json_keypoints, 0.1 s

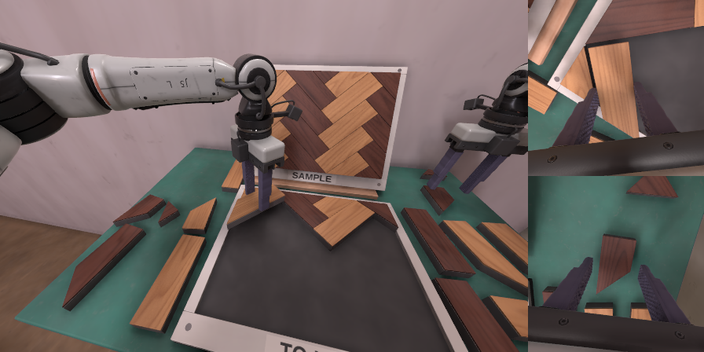R 594 -446 59, 0 0 -100, -8 -100 0, 69. L 467 72 71, 0 0 -100, -74 -67 0, 53. Base. Camera 156 12 374, 79 11 -60, 14 -99 0
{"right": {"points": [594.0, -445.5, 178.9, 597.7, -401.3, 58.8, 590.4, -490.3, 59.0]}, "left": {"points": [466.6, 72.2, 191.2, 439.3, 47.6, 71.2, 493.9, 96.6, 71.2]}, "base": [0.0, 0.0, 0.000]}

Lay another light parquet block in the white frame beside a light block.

{"right": {"points": [593.9, -445.5, 176.9, 597.7, -401.3, 56.8, 590.4, -490.3, 57.0]}, "left": {"points": [466.6, 72.1, 189.2, 443.0, 50.9, 69.2, 490.2, 93.3, 69.2]}}
